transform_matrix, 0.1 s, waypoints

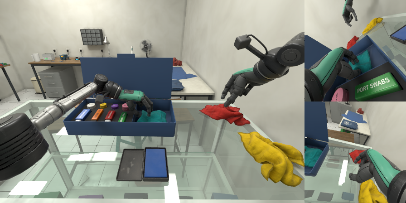R 555 -255 154, 9 33 -94, 97 -26 0, 25, tips 15 19 125, 15 75 126, 6 43 74, -10 40 66, -21 39 59. L 636 32 40, 2 -41 -91, -1 91 -41, 22, tips 15 -28 125, 23 -65 125, 6 -66 125, -10 -40 66, -22 -40 59. Base. Head 0 23. Camera 129 0 367, 89 0 -46, 0 -100 0
right matrix: 0.245 0.966 0.087 0.555 0.907 -0.260 0.332 -0.255 0.343 -0.003 -0.939 0.154; gripper: 0.025; thumb: 0.015 0.019 0.125; index: 0.015 0.075 0.126; middle: 0.006 0.043 0.074; ring: -0.010 0.040 0.066; little: -0.021 0.039 0.059
left matrix: -1.000 -0.006 0.024 0.636 -0.015 0.912 -0.409 0.032 -0.020 -0.409 -0.912 0.040; gripper: 0.022; thumb: 0.015 -0.028 0.125; index: 0.023 -0.065 0.125; middle: 0.006 -0.066 0.125; ring: -0.010 -0.040 0.066; little: -0.022 -0.040 0.059
base: 0.000 0.000 0.000
head: -0.002 0.402

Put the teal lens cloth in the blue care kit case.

right matrix: 0.236 0.967 0.092 0.555 0.907 -0.253 0.336 -0.254 0.348 0.004 -0.937 0.153; gripper: 0.026; thumb: 0.015 0.019 0.124; middle: 0.006 0.044 0.073
left matrix: -1.000 -0.006 0.024 0.636 -0.015 0.913 -0.407 0.035 -0.020 -0.407 -0.913 0.043; gripper: 0.030; thumb: 0.015 -0.023 0.125; index: 0.023 -0.068 0.125; middle: 0.006 -0.068 0.125; ring: -0.010 -0.041 0.065; little: -0.021 -0.040 0.058
head: -0.002 0.410
